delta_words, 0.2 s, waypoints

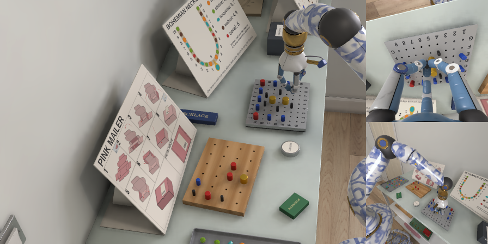R 251 1119 1357, 0 100 0, -81 0 -59, 4, tips 0 -10 146, 9 5 146, -8 4 147. Camera 2017, -7 67 74, 100 10 0

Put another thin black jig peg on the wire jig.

R right 5 down 17 away 10 tipaway 0 close 4t500510495i487492492m513492492
